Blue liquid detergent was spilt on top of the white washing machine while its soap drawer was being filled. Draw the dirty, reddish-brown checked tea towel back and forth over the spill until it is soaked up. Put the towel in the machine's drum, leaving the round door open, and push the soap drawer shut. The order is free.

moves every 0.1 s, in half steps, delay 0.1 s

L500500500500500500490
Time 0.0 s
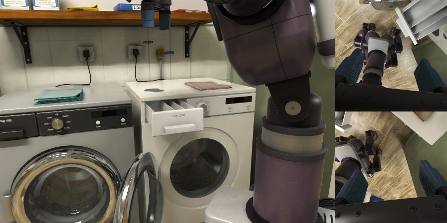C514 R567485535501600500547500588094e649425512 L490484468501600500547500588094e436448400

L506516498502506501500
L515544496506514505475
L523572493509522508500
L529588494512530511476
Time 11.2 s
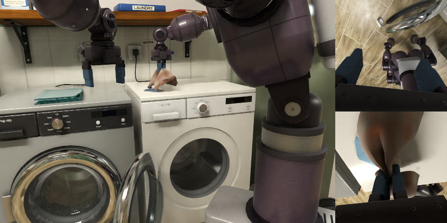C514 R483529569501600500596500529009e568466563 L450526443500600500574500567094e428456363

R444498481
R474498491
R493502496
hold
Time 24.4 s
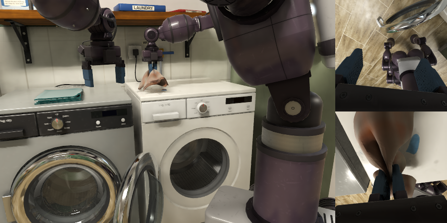C514 R480530565500600500596500529009e563467562 L450526443500600500574500567094e428456362

R562550526
R527580513
R507586504
R501568504
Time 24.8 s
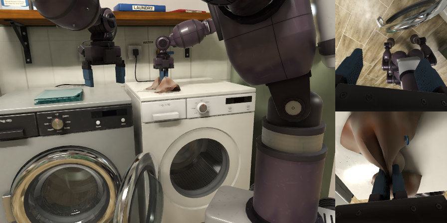C514 R491544569501600499596500529009e573469563 L450526443500600500574500567094e428456363

R495540520
R491520532
R498510507
R509506468e509490502
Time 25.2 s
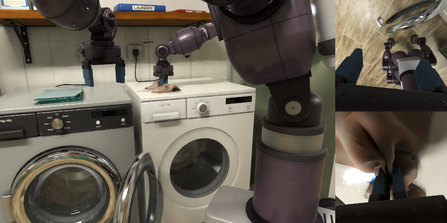C514 R490549573500600499596500529009e571473563 L450526443500600500574500567094e428455362

R516504454
R510504464
R499504502
R491504534
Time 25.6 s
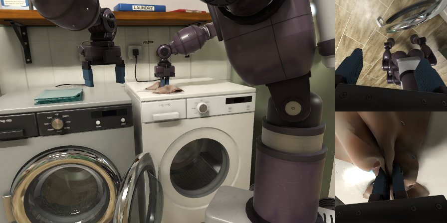C514 R492549566500600500596500529009e573471563 L450526443500600500574500567094e428456363

R491502534
R496502514
R506502479
R514498456
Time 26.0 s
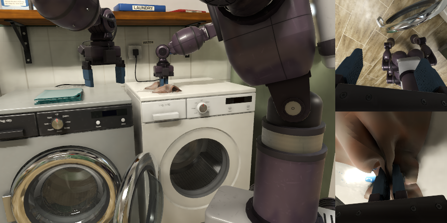C514 R491549570500600500596500529009e572472563 L450526443500600500574500567094e428456363

R515476452
R512450463
R506422477
R501406483
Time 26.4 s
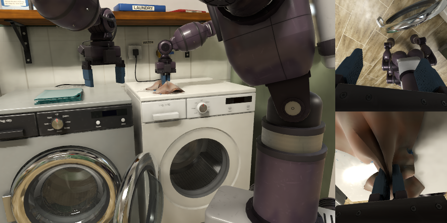C514 R494542563500600500596500529009e575468563 L450526443500600500574500567094e428456363

R497406470e510456497
R493420448
R490446422
R488472401
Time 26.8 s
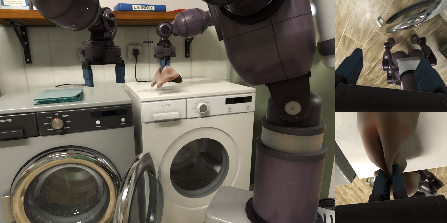C514 R493523552500600500596500529009e577459563 L450526443500600500574500567094e428456363

R486488394
R485494392
R485496392e451508498
R486496396e446506495
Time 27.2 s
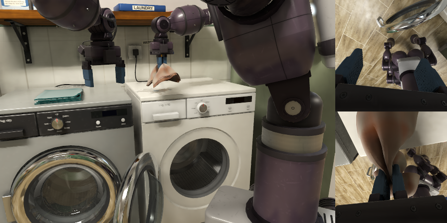C514 R490521529500600500596500529009e568461562 L450526443500600500574500567094e428456363

R488496416
R491498440
R497500470
R499500490
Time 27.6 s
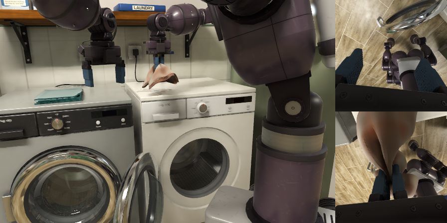C514 R488521515500600500596499529009e561463561 L450526443500600500574500567094e428456363

hold
hold
hold
hold
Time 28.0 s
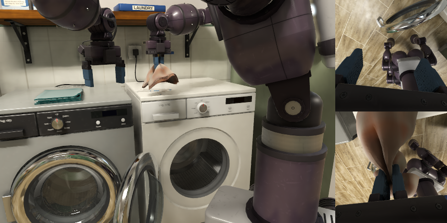C514 R488521515500600500596500529009e560463561 L450526443500600500574500567094e428456362

hold
hold
hold
hold
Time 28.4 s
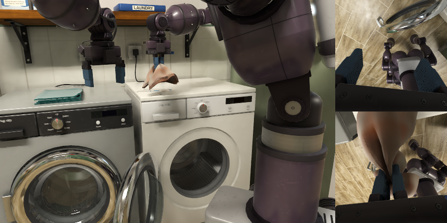C514 R488521515500600500596500529009e560463561 L450526443500600500574500567094e428456362

hold
hold
hold
hold
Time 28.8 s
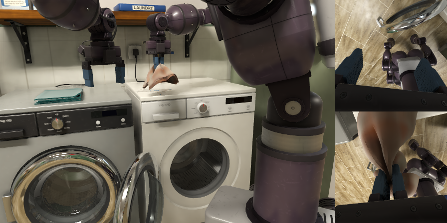C514 R488521515500600500596500529009e560463561 L450526443500600500574500567094e428456362

hold
hold
hold
hold
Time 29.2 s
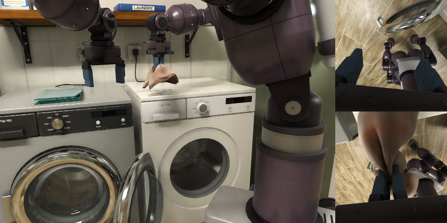C514 R488521515500600500596500529009e560463561 L450526443500600500574500567094e428456362

hold
hold
hold
hold
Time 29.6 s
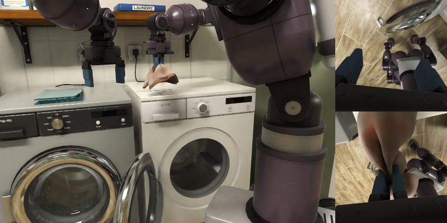C514 R488521515500600500596500529009e560463561 L450526443500600500574500567094e428456362

hold
hold
hold
hold
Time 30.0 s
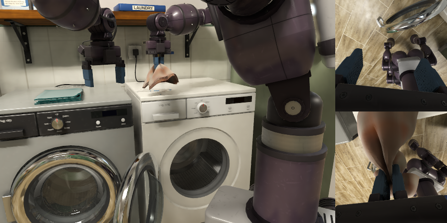C514 R488521515500600500596500529009e560463561 L450526443500600500574500567094e428456362

hold
hold
hold
hold
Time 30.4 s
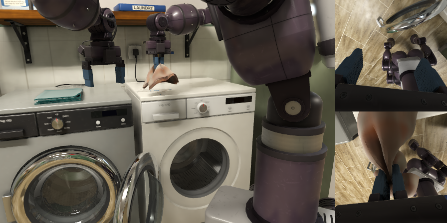C514 R488521515500600500596500529009e560463561 L450526443500600500574500567094e428456362

hold
hold
hold
R506502527
